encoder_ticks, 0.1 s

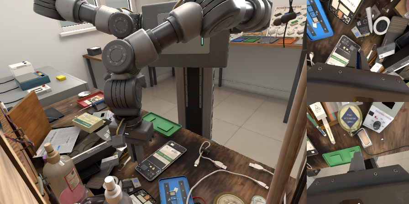R joints 112 18 -111 136 -66 5 50, 367 -140 92, 0 0 -100, -42 -91 0, 0. L joints 102 -15 -126 59 -61 30 -13, 587 -32 43, 0 0 -100, 0 -100 0, 8. Torso joints 618. Base. Camera 915 199 425, -80 -38 -47, -37 92 -11
3322,2253,784,3597,1301,2103,2620,0,3210,1883,614,2719,1359,2387,1905,8,618,0,0,2048

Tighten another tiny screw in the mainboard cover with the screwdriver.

3321,2254,784,3596,1301,2103,2618,0,3210,1878,600,2717,1371,2395,1546,0,618,0,0,2048
